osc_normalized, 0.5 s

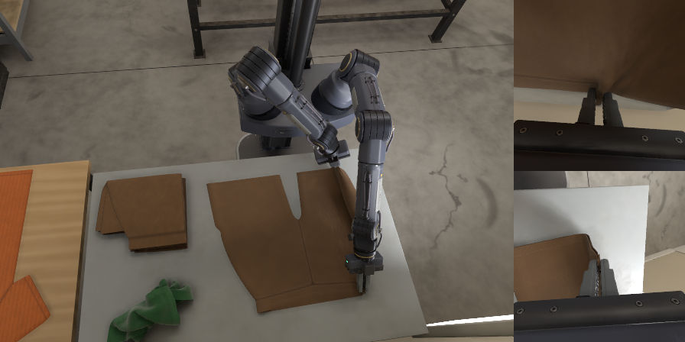R 349 98 909, -1 43 -90, 0 90 43, 4. L 772 114 818, 71 0 -70, 0 100 0, 9. Base. Camera 885 -304 1998, -44 9 -89, 12 99 4

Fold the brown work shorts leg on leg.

[0.001, -0.022, 0.033, 0.007, -0.005, 0.000, 0.99, 0.001, -0.008, 0.036, -0.005, 0.003, 0.000, 0.92, 0.000, 0.000, 0.000]
